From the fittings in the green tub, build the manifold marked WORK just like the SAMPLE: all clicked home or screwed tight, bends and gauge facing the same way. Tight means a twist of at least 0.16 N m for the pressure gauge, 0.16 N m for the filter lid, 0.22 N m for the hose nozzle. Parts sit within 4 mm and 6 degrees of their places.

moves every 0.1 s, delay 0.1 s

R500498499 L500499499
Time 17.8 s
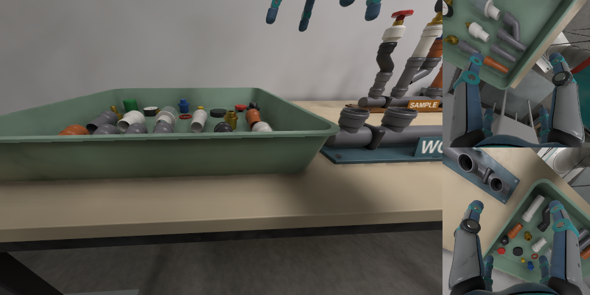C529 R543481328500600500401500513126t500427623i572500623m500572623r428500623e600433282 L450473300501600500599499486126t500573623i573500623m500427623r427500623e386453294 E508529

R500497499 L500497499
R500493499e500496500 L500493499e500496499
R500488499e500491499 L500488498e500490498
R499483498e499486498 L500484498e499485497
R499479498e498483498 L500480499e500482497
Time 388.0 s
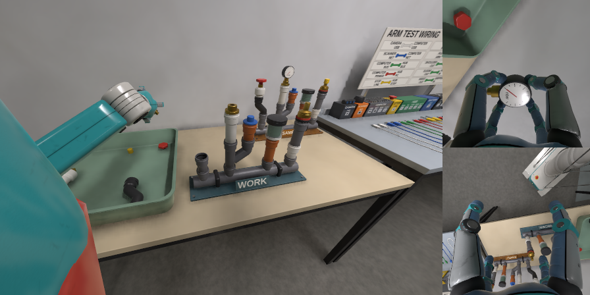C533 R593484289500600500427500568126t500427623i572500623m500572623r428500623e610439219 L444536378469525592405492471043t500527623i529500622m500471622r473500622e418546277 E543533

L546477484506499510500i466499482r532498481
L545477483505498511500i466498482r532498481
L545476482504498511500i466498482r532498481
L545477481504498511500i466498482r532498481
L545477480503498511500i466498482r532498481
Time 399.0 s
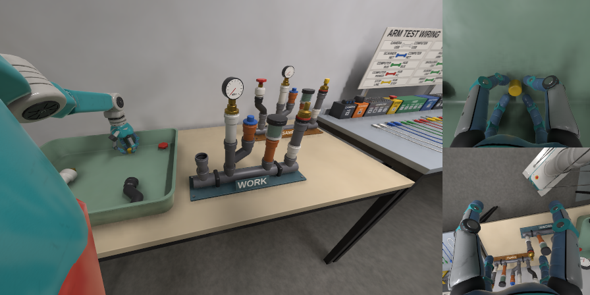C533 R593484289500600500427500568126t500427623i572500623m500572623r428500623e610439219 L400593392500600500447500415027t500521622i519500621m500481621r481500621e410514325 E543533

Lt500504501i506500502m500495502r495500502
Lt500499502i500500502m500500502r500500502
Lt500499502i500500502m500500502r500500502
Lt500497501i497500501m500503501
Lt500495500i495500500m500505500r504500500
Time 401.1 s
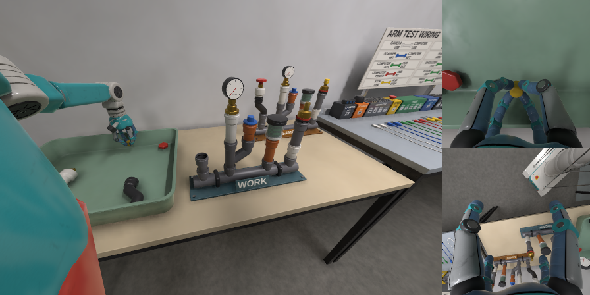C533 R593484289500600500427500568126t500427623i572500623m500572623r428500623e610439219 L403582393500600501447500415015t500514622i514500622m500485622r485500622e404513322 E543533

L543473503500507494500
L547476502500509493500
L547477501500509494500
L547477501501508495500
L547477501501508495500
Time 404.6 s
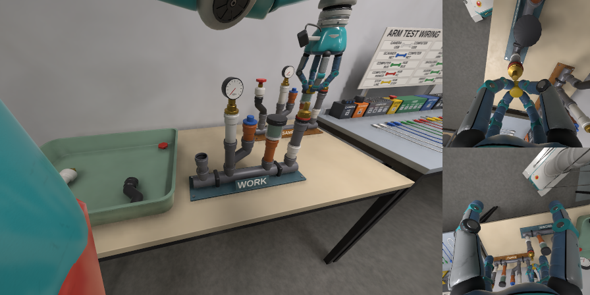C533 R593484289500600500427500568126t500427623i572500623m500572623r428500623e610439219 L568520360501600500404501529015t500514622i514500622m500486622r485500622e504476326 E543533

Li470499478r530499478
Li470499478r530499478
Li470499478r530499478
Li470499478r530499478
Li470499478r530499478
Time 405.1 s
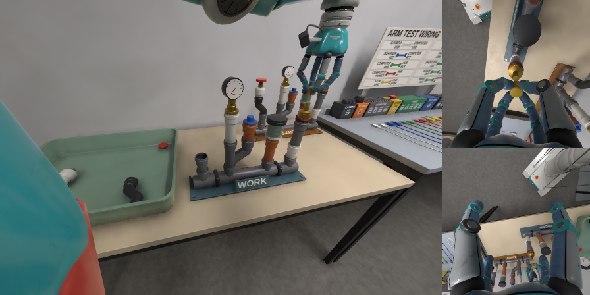C533 R593484289500600500427500568126t500427623i572500623m500572623r428500623e610439219 L568520359500600500405500530015t500514622i514500622m500486622r485500622e505475324 E543533

L499500499i470498478r530499478
L499503499i470498478r530498478
L499504499501500500500i470498478r530498478
L499504498i470498478r530498478
L498504498501500501500i470498478r530498478
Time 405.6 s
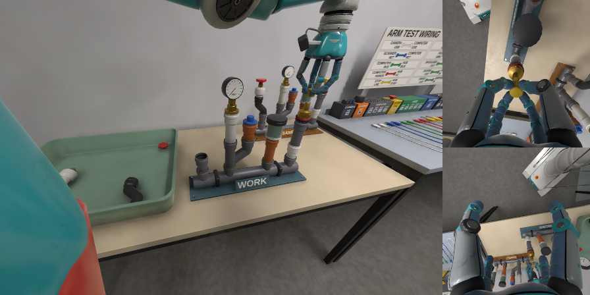C533 R593484289500600500427500568126t500427623i572500623m500572623r428500623e610439219 L568522359500600501405500530015t500514622i514500622m500486622r485500622e505477324 E543533

L498504499i470498478r530498478
L499503499i470498478r530498478
L499504499i470498478r530498477
L499504499i470498478r530498477
L499504499i470498478r530498478
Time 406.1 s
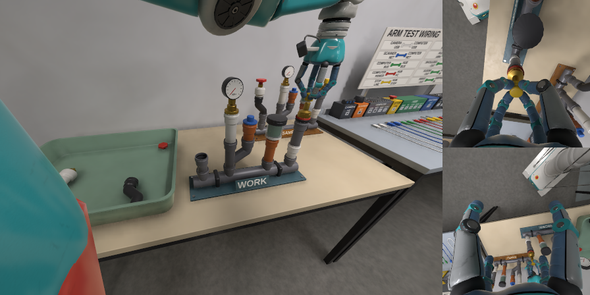C533 R593484289500600500427500568126t500427623i572500623m500572623r428500623e610439219 L568525359499600501404499530015t500514622i514500622m500486622r485500622e505478324 E543533

L499504499i470498478r530498478
L499504499i470498478r530498478
L500504500i470498478r530498478
L500504500i470498478r530498478
L499502499i470498478r530498478
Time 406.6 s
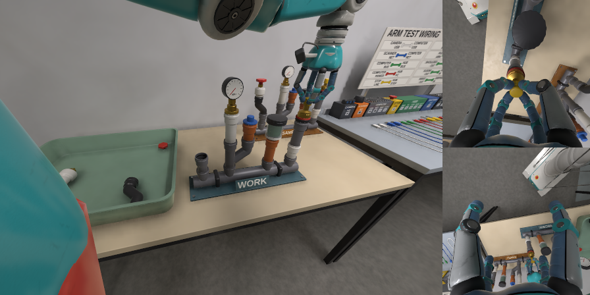C533 R593484289500600500427500568126t500427623i572500623m500572623r428500623e610439219 L568528359499600501405499530015t500514622i514500622m500486622r485500622e505479324 E543533

L499502499i470498478r530498478
L499502500i470498478r530498478
L499504499i470498478r530498478
L499505500i470498478r530498478
L499506500500500500500i470498478r530498478
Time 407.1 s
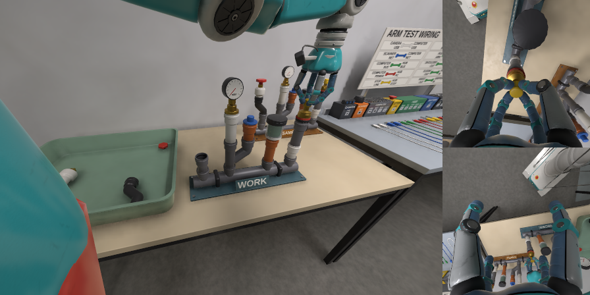C533 R593484289500600500427500568126t500427623i572500623m500572623r428500623e610439219 L568529359499600502405499530015t500514622i514500622m500486622r485500622e505480324 E543533

L499507500i470498478r530498478
L499508500i470498479r530498478
L499509500i470498479r530498478
L499511500i470498479r530498478
L500500501500500500500i469500477m500531477
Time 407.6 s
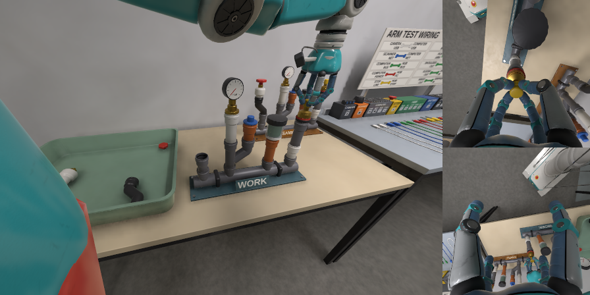C533 R593484289500600500427500568126t500427623i572500623m500572623r428500623e610439219 L568529359500600502405499530015t500514622i514500622m500486622r485500622e505480324 E543533

L499499500
R500499501
hold
hold
hold
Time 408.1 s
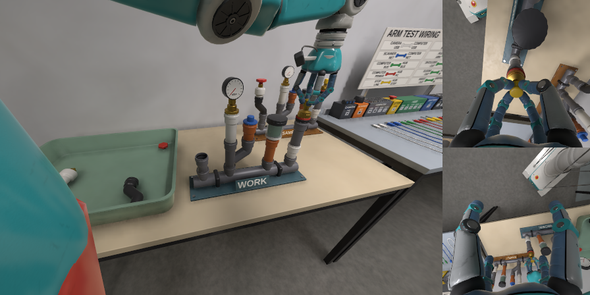C533 R593484289500600500427500568126t500427623i572500623m500572623r428500623e610439219 L568529359500600502405499530015t500514622i514500622m500486622r485500622e504481325 E543533

L499500500
L499499500
hold
hold
L499500499500500501500t500488494i483500491m500517491r517500491
Lt500499500i499500500m500501500r501500500
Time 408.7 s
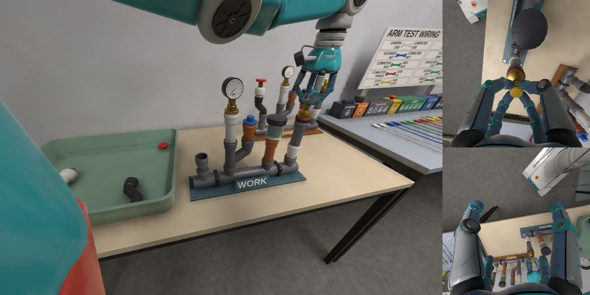C533 R593484289500600500427500568126t500427623i572500623m500572623r428500623e610439219 L568529359499600502405499530016t500514622i514500622m500486622r485500622e504480324 E543533

R500499499 L499499500500500500500t500502500i501500500m500499500r499500500
L499499500t500503500i502500500m500498500r498500500
L499498500t500503499i503500499m500497499r497500499
L499496499t500508500i509500500m500492500r492500500
L499489499501501497500t500516500i520500500m500482500r483500500
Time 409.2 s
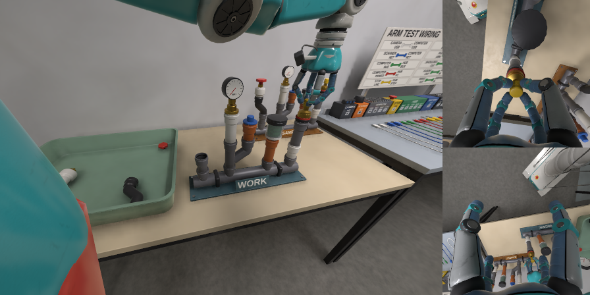C533 R593484289500600500427500568126t500427623i572500623m500572623r428500623e610439219 L568528359499600502405499530026t500520622i519500622m500481622r481500622e504480324 E543533

L498483500503503494500t500516501m500482501r483500501
L495485501505505490500
L493490501507507486500t500505500i505500500
L492492502507508484500
L492492503507508484500t500501500m500499500
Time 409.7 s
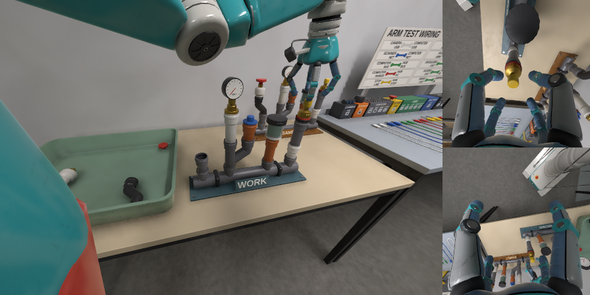C533 R593484289500600500427500568126t500427623i572500623m500572623r428500623e610439219 L566523360517598510408512538059t500536623i536500623m500464623r464500623e493489332 E543533

L491491503508507484500
L490491503508507484500
L490491504508508484500
L489491505507508484500
L488491505507508484500
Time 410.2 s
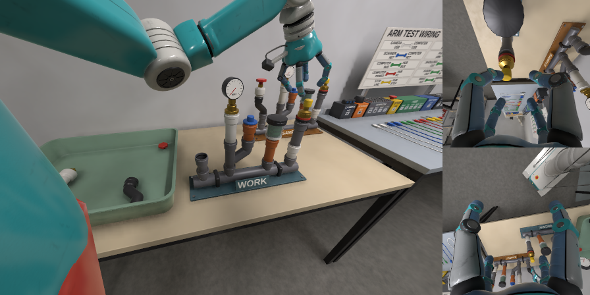C533 R593484289500600500427500568126t500427623i572500623m500572623r428500623e610439219 L562518363547586519421531553060t500536623i536500623m500463623r464500623e475501337 E543533

L487491505508508484500
L487491505508508484500
L486490505507508484500
L484489505507508484500
L483489505507508484500
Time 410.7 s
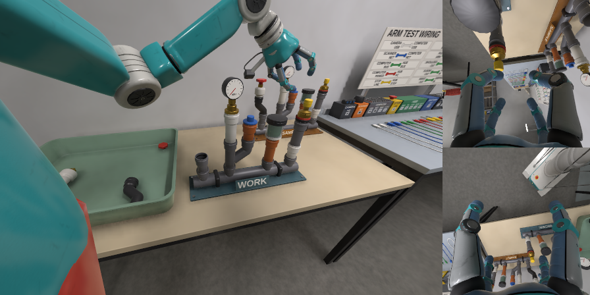C533 R593484289500600500427500568126t500427623i572500623m500572623r428500623e610439219 L555512367575562521444544570060t500536623i536500623m500463623r464500623e454512337 E543533

L481488505507507483500
L479487504507507483500
L475484503507508483500
L470482502506508484500
L462479497503505489500
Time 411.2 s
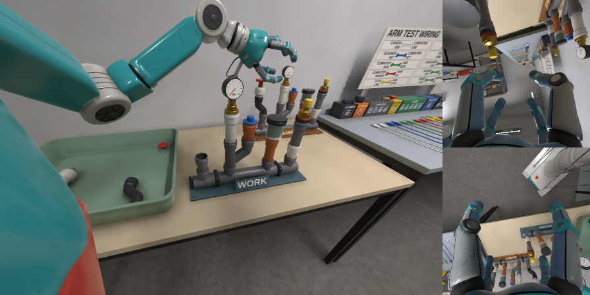C533 R593484289500600500427500568126t500427623i572500623m500572623r428500623e610439219 L545506369592537516467548581060t500536623i536500623m500463623r464500623e440518333 E543533

L456477491500502495500e463500491
L459481485496498503500e468493496
L467486482493494511500
L476491483491492515500
L482494486491492515500
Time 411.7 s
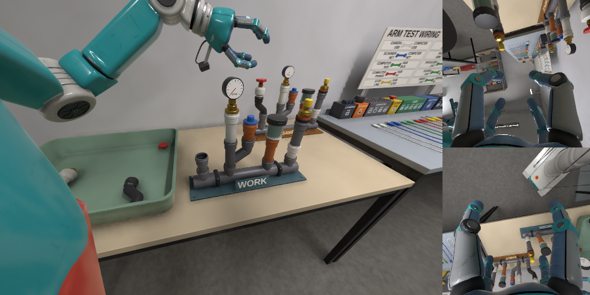C533 R593484289500600500427500568126t500427623i572500623m500572623r428500623e610439219 L525497363590540517463551578060t500536623i536500623m500463623r464500623e422516330 E543533

L486496487491492515500
L488497487491492515500
L490498487491492516500
L492499488491492516500
L493500489492492516500
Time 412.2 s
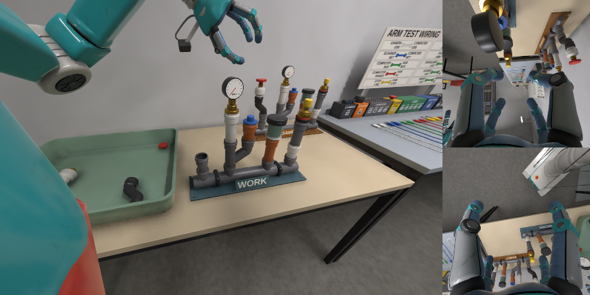C533 R593484289500600500427500568126t500427623i572500623m500572623r428500623e610439219 L517497356569569520435547560060t500536623i536500623m500463623r464500623e421501338 E543533

L493500490492492515500
L494501490492492515500
L495502490492492516500
L495503491492492516500e516479510
L496504492491492515500e512473509
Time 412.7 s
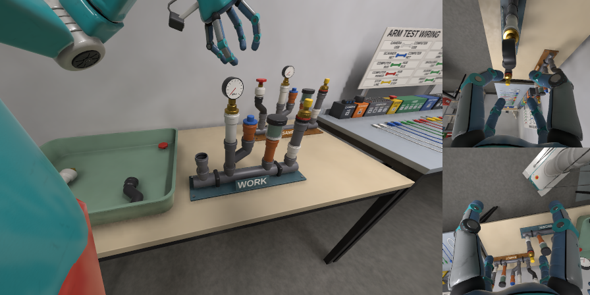C533 R593484289500600500427500568126t500427623i572500623m500572623r428500623e610439219 L514500350543589517416533542060t500536623i536500623m500463623r464500623e430490345 E543533

L496504493491491515500e511469509
L497505493492492515500e513470508
L498506494492492516500e515472507
L499507495492492516500e518476505
L499509496492491515500e518482504
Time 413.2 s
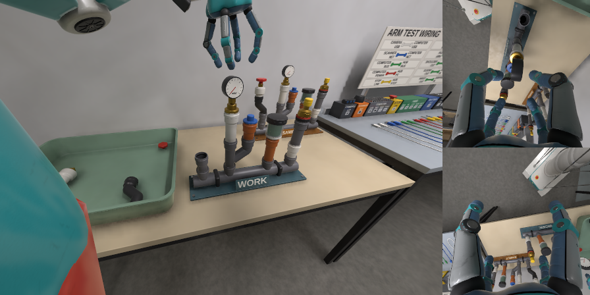C533 R593483289500600500427500568126t500427623i572500623m500572623r428500623e610438219 L512503347516598507404514526060t500536623i536500623m500463623r464500623e435477348 E543533

L500509497492489513500e516481502
L499506499495477509500e507479502
L499499500499465503500e501483501
L498499499500459500500
L499497499500457499500
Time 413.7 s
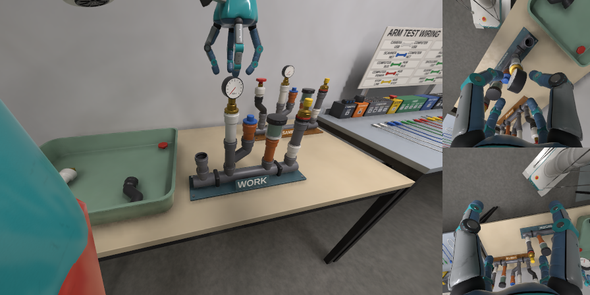C533 R593484289500600500427500568126t500427623i572500623m500572623r428500623e610439219 L512507346499600500402499483060t500536623i536500623m500463623r464500623e441467349 E543533

L499499499500457499500
L500498500500457499500
L500498500500457500500
L499498499500459500500
L499498499500470500500
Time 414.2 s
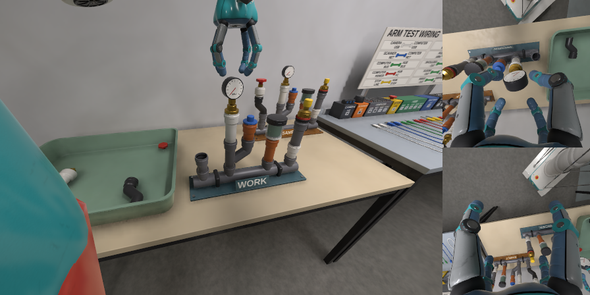C533 R593484289500600500427500568126t500427623i572500623m500572623r428500623e610439219 L512507347500600499444499417060t500536623i536500623m500463623r464500623e440467349 E543533

L499498499500482500500
L499498499501491500500
hold
hold
L500507500500500500500
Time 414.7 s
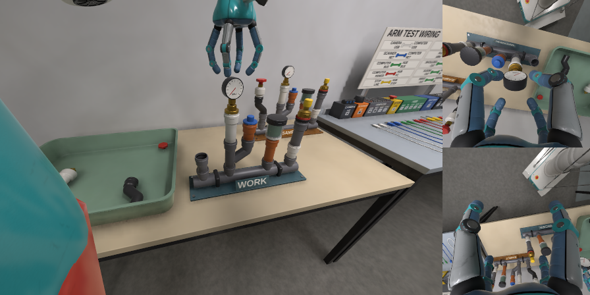C533 R593484289500600500427500568126t500427623i572500623m500572623r428500623e610439219 L512507346500600500466500406060t500536623i536500623m500463623r464500623e440467349 E543533

L500516501t500495499i493500499m500507499r507500499
L499518502t500498500i499500500m500502500r501500500
L499513501t500493498i491500498m500509498r509500498
L499507500t500501501i502500501m500499501r498500501
Lt500502501m500498501
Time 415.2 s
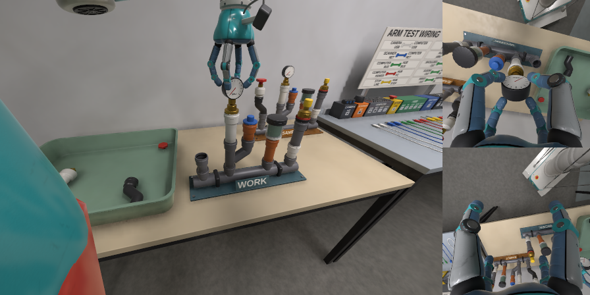C533 R593484289500600500427500568126t500427623i572500623m500572623r428500623e610439219 L512514347500600500466500406049t500532622i531500622m500469622r469500622e440470349 E543533

Lt500503501m500496501r496500501
hold
Lt500495500i496500500m500505500r505500500
Li495500500
Lt500495500i495500500r505500500
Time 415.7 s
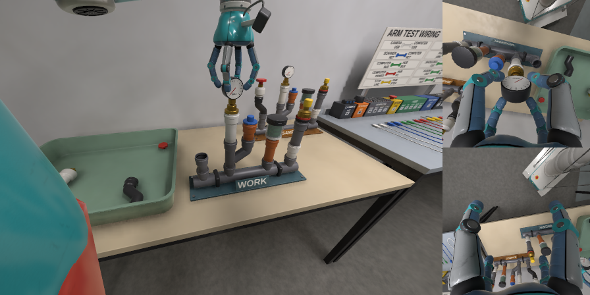C533 R593484289500600500427500568126t500427623i572500623m500572623r428500623e610439219 L512515347500600500466500406051t500532623i533500623m500468623r468500623e440471349 E543533

Lt500494500i495500500m500506500r505500500
Lt500495500i495500500m500505500r505500500
Lt500495500i495500500m500506500r505500500
Lt500495500i495500500m500506500r505500500
Lt500494500i495500500m500506500r505500500
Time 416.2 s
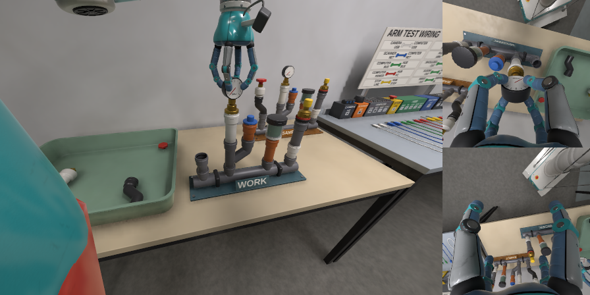C533 R593484289500600500427500568126t500427623i572500623m500572623r428500623e610439219 L512515347500600500466500406034t500524624i526500624m500477623r476500623e440471349 E543533

L499498499500503500500t500500499i500500499m500506500r505500500
L499498500500521500500t500494497i492500497m500507497r507500497
L500499500500541500500t500485492i479500490m500520489r520500490
L500498499500550500500t500480490i474500486m500525485r524500486
L499498499500552500500t500481491i476500488r522500488e499497500
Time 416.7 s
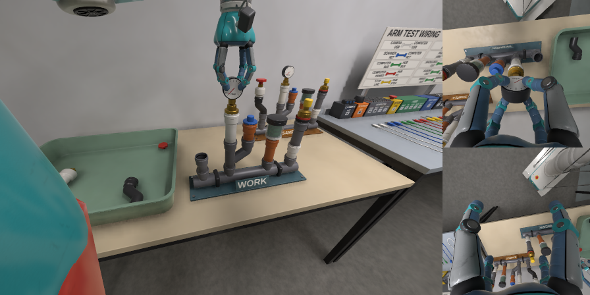C533 R593484289500600500427500568126t500427623i572500623m500572623r428500623e610439219 L512515347500600500432500427028t500522623i523500622m500480623r479500622e440471349 E543533

L499497499500552500500m500523487
R499498499 L499497499499552500500
L499497499499552500500
L499497499500552500500
L499497499500552499500t500481490i475500487m500525485r523500487
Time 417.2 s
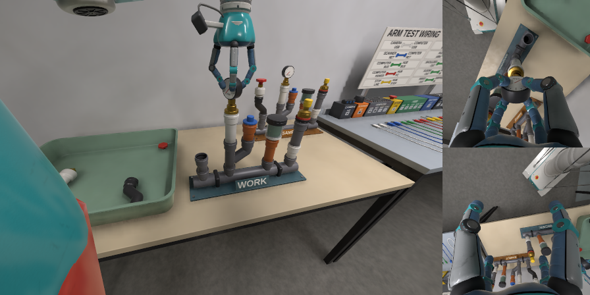C534 R593484289500600500427500568126t500427623i572500623m500572623r428500623e610439219 L512515347500600499401500515028t500521623i522500622m500480623r480500622e440471349 E543533

L499497499500552500500t500482492i477501489m500523487r522501489
L499497499500552500500
L499497499500552500500r522501489
L498498499500552500500
L498498499500552500500e500497500
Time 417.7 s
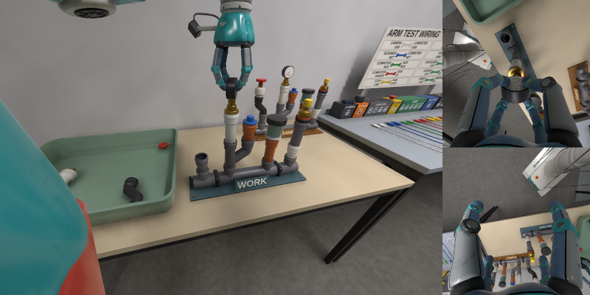C533 R593484289500600500427500568126t500427623i572500623m500572623r428500623e610439219 L512515347500600499456501590028t500521623i522500623m500480623r480500622e440471349 E543533

L498498499500552500500t500481490i475501487m500525485r523501487
L499498499500552500500t500479488i472501484m500528482r526501484
L499498500500552500500t500477487i470501482m500530480r529501482
L498497500500552500500t500476485i468501480m500532478r530501480
L498497500500551501500t500478488i471501483m500529481r528501483
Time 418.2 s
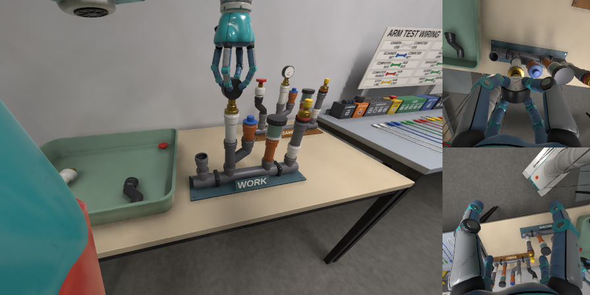C533 R593484289500600500427500568126t500427623i572500623m500572623r428500623e610439219 L512515347500600500549500587027t500521623i522500623m500480623r480500622e440471349 E543533

L499497500500551501500t500476486i468501480m500532478r530501480
L499497500500552500500i468501480r530501480
L498497500500549500500i468501480r530501480
L499497500501531500500i469501480r530501480
L499497500
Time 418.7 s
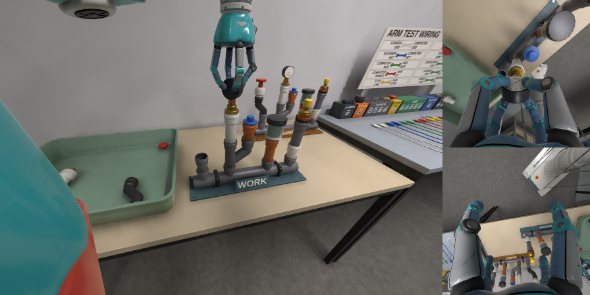C533 R593484289500600500427500568126t500427623i572500623m500572623r428500623e610439219 L512515347500600499599500515027t500521623i522500622m500480623r480500622e440472349 E543533

hold
hold
Lt500482491i475501487m500525485r524501487
Lt500494497i491500496m500509496r509500496
Lt500501500i501500500m500499500r499500500
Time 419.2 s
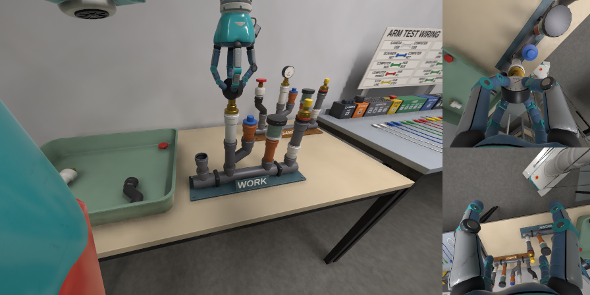C533 R593484289500600500427500568126t500427623i572500623m500572623r428500623e610439219 L512515347500600500599500511027t500521623i522500623m500480623r480500622e440472349 E543533

Lt500502500i502500500m500498500r498500500
Lt500503500i503500500m500497500r497500500
Lt500503500i504500500m500497500r497500500
Lt500512500i513500500m500486500r487500500
Lt500512500m500483499r484500500
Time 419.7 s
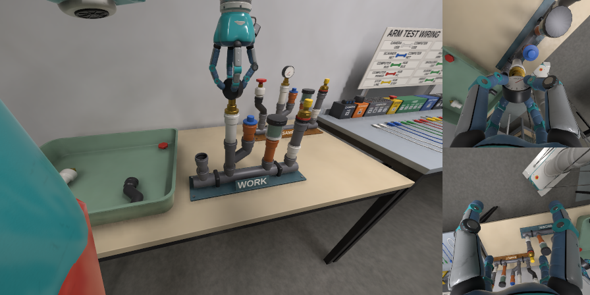C533 R593484289500600500427500568126t500427623i572500623m500572623r428500623e610439219 L512515348500600500599500512041t500528623i529500623m500474623r473500623e440472349 E543533

Li508500500m500489500r489500500
Lt500503500r496500500
L499499499500497500500
L499499499500479500500e500497500
L500498499500459500500m500501500
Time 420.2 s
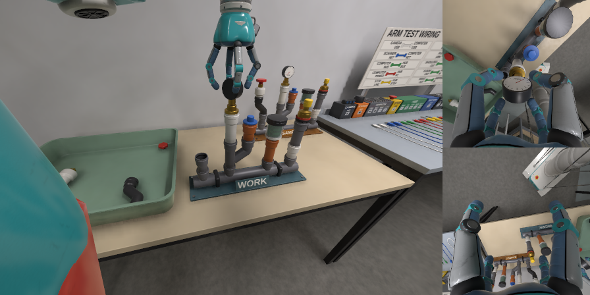C533 R593484289500600500427500568126t500427623i572500623m500572623r428500623e610439219 L512515347500600500598500517061t500537623i536500623m500463623r463500623e440472349 E543533

L500498499500449500500
L499498499500447500500
L499498499500447500500
L499498499500447500500
L499498499500447500500
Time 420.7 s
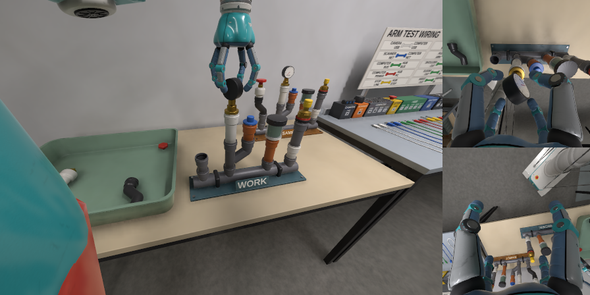C533 R593484289500600500427500568126t500427623i572500623m500572623r428500623e610439219 L512515347500600499535501594060t500537623i536500623m500463623r463500623e440472349 E543533

L499498499500447500500e500497500
L500498499500448500500
L500498499500448500500
L500498500500447500500
L499498500500447500500
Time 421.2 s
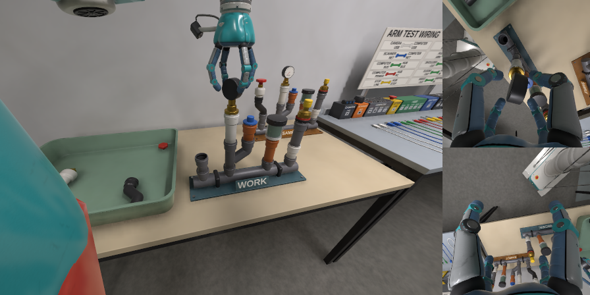C533 R593484289500600500427500568126t500427623i572500623m500572623r428500623e610439219 L512515347500600499441501581060t500537623i536500623m500463623r463500623e440471349 E543533

L499498499500447500500
L499498499500447501500
L499498499500447501500
L499498499501448500500e500497500
L499499499501448500500
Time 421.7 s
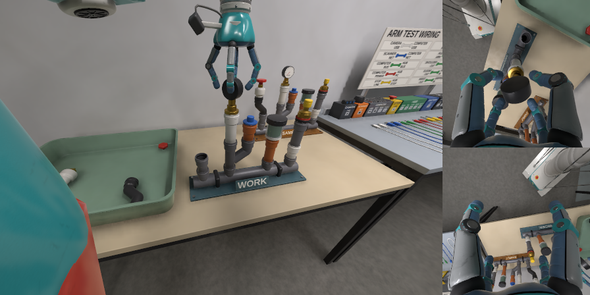C533 R593484289500600500427500568126t500427623i572500623m500572623r428500623e610439219 L512515347500600499400500496060t500537623i536500623m500463623r463500623e440471349 E543533

L499498499500447500500
L500498499500447500500
L500498500500448500500
L500498500500447500500
L499498499500447500500e499497500
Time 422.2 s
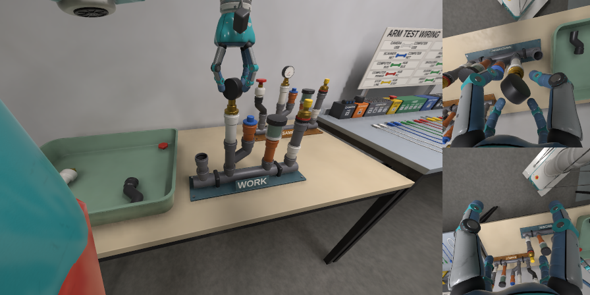C533 R593484289500600500427500568126t500427623i572500623m500572623r428500623e610439219 L512515347500600499439500420060t500537623i536500623m500463623r463500623e440471349 E543533

L499498499500448500500
L499498499501451500500
L499498499501469500500
L499498499500489500500
hold
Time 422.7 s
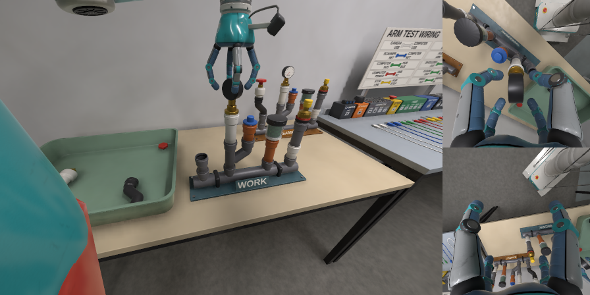C533 R593484289500600500427500568126t500427623i572500623m500572623r428500623e610439219 L512515347500600500511500401060t500537623i536500623m500463623r463500623e440471349 E543533

hold
Lt500495500i495500500m500505500r505500500
hold
Lt500495500i495500500m500505500
Lt500495500i495500500m500505500r505500500
Lt500495500i495500500m500505500
